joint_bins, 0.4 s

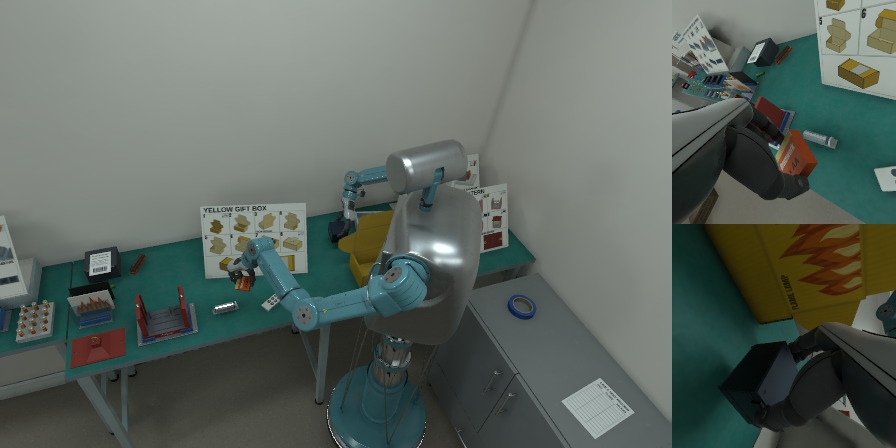R joints 17 63 -41 72 -59 70 29, 351 -395 103, 42 26 -87, -50 87 2, 79, tips 15 3 124, 21 101 126, 4 93 125. L joints 49 8 -42 72 16 -82 39, 573 101 209, -12 2 -99, -99 -5 12, 30, tips 15 -14 124, 15 -75 125, 6 -45 62. Torso joints 506. Base. Camera 42 1041 1472, 16 -72 -68, -96 -28 6

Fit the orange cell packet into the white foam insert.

88 154 143 148 164 81 146 168 128 128 128 128 128 128 128 128 128 128 128 128 128 128 128 128 41 128 128 128 128 128 128 128 128 128 128 128 128 128
